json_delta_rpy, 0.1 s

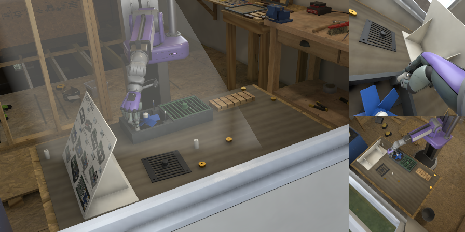R 660 -202 94, 1 -3 -100, 87 -50 2, 10, tips 16 34 122, 23 60 122, 6 58 122, -8 29 64, -17 31 56. Base. Camera 2050 -363 870, -85 20 -48, 27 96 -7

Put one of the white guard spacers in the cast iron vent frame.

{"arm": {"grip": 0.00, "thumb": {"thumb_x": -1.0, "thumb_y": -7.0, "thumb_z": 2.0}, "index": {"index_x": 0.0, "index_y": 3.0, "index_z": 1.0}, "middle": {"middle_x": 0.0, "middle_y": 2.0, "middle_z": 2.0}, "little": {"little_x": 0.9, "little_y": 0.1, "little_z": -0.3}}}
